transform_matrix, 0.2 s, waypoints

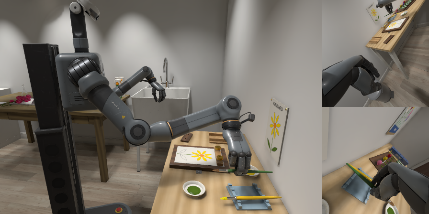R 572 -493 92, 0 1 -100, -24 -97 -1, 6, tips 17 36 123, 25 59 124, 6 58 125, -13 42 57. L 491 362 140, 0 -1 -100, -64 77 -1, 14, tips 16 -31 124, 25 -62 125, 6 -62 125, -14 -62 121. Base. Camera 176 -990 487, 23 93 -28, 97 -24 -2
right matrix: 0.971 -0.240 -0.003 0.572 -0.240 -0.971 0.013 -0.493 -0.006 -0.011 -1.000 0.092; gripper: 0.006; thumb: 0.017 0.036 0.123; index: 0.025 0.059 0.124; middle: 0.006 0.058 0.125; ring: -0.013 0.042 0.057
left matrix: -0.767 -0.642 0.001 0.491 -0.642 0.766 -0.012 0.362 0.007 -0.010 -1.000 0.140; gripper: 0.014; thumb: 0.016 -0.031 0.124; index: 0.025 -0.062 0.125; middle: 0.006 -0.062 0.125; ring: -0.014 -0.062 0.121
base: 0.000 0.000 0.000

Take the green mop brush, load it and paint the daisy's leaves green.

right matrix: 0.980 -0.196 0.036 0.569 -0.198 -0.980 0.036 -0.491 0.029 -0.042 -0.999 0.094; gripper: 0.000; thumb: 0.018 0.052 0.118; index: 0.024 0.052 0.122; middle: 0.006 0.049 0.121
left thumb: 0.016 -0.032 0.124; index: 0.024 -0.062 0.125
